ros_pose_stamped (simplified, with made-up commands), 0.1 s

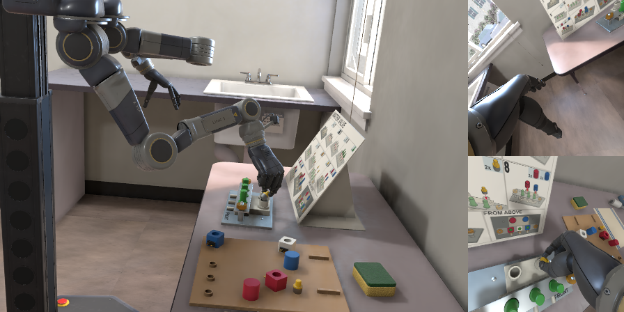R 574 -102 78, -1 21 -98, 61 -77 -17, 0, tips 15 37 124, 16 59 125, 7 45 63, -10 42 56, -22 42 51. L 244 438 205, 0 0 -100, -100 0 0, 96, tips 15 12 123, 21 -106 124, 4 -106 125, -13 -107 122, -28 -104 102. Base. Camera 305 -1387 556, 12 95 -28, 99 -10 8
right_pose: {position: {x: 0.5736, y: -0.1016, z: 0.0784}, orientation: {x: -0.941, y: -0.320, z: -0.031, w: 0.103}}
right_gripper: {position: 0.0000}
right_thumb: {thumb_x: 0.0153, thumb_y: 0.0372, thumb_z: 0.1242}
right_index: {index_x: 0.0158, index_y: 0.0590, index_z: 0.1252}
right_middle: {middle_x: 0.0067, middle_y: 0.0448, middle_z: 0.0629}
right_ring: {ring_x: -0.0098, ring_y: 0.0423, ring_z: 0.0560}
right_little: {little_x: -0.0218, little_y: 0.0417, little_z: 0.0511}
left_pose: {position: {x: 0.2444, y: 0.4384, z: 0.2050}, orientation: {x: 0.707, y: -0.707, z: -0.001, w: 0.001}}
left_gripper: {position: 0.0960}
left_thumb: {thumb_x: 0.0151, thumb_y: 0.0120, thumb_z: 0.1231}
left_index: {index_x: 0.0211, index_y: -0.1057, index_z: 0.1242}
left_middle: {middle_x: 0.0040, middle_y: -0.1062, middle_z: 0.1253}
left_ring: {ring_x: -0.0125, ring_y: -0.1069, ring_z: 0.1215}
left_little: {little_x: -0.0281, little_y: -0.1044, little_z: 0.1022}
base: {forward: 0.0000, left: 0.0000, turn_left: 0.000}

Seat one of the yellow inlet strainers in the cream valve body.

right_pose: {position: {x: 0.5716, y: -0.1034, z: 0.0805}, orientation: {x: -0.921, y: -0.354, z: -0.086, w: 0.139}}
right_thumb: {thumb_x: 0.0161, thumb_y: 0.0499, thumb_z: 0.1199}
right_index: {index_x: 0.0176, index_y: 0.0478, index_z: 0.1215}
right_middle: {middle_x: 0.0067, middle_y: 0.0448, middle_z: 0.0628}
right_ring: {ring_x: -0.0100, ring_y: 0.0422, ring_z: 0.0560}
right_little: {little_x: -0.0215, little_y: 0.0417, little_z: 0.0510}
left_pose: {position: {x: 0.2443, y: 0.4382, z: 0.2051}, orientation: {x: 0.707, y: -0.707, z: -0.001, w: 0.000}}
base: {forward: 0.0000, left: 0.0001, turn_left: 0.000}
